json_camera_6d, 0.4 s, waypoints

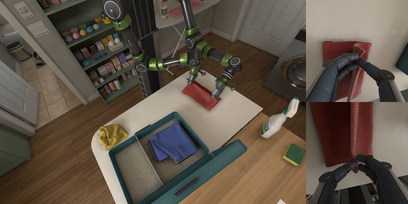R 283 -149 1074, -8 70 71, -74 44 -51, 0, tips 0 -9 145, 12 7 148, -12 7 148. L 411 -35 971, -14 73 67, -74 38 -56, 0, tips 0 8 145, 12 -6 146, -12 -5 146. Base. Camera 895, -13 -58 -81
{"right": {"position": [0.283, -0.149, 1.074], "rotation": [0.673, 0.564, -0.479, -0.736, 0.442, -0.513], "gripper": 0.000, "thumb": [0.000, -0.009, 0.145], "index": [0.012, 0.007, 0.148], "middle": [-0.012, 0.007, 0.148]}, "left": {"position": [0.411, -0.035, 0.971], "rotation": [0.660, 0.573, -0.486, -0.738, 0.377, -0.559], "gripper": 0.000, "thumb": [0.000, 0.008, 0.145], "index": [0.012, -0.006, 0.146], "middle": [-0.012, -0.005, 0.146]}, "base": [0.000, 0.000, 0.000]}

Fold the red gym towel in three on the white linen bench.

{"right": {"position": [0.314, -0.155, 1.111], "rotation": [0.671, 0.569, -0.475, -0.727, 0.378, -0.573], "gripper": 0.000, "thumb": [0.000, 0.024, 0.123], "index": [0.012, -0.023, 0.130], "middle": [-0.012, -0.022, 0.130]}, "left": {"position": [0.441, -0.039, 1.007], "rotation": [0.658, 0.580, -0.480, -0.714, 0.279, -0.642], "gripper": 0.000, "thumb": [0.000, -0.024, 0.123], "index": [0.012, 0.021, 0.131], "middle": [-0.012, 0.019, 0.132]}, "base": [0.000, 0.000, 0.000]}
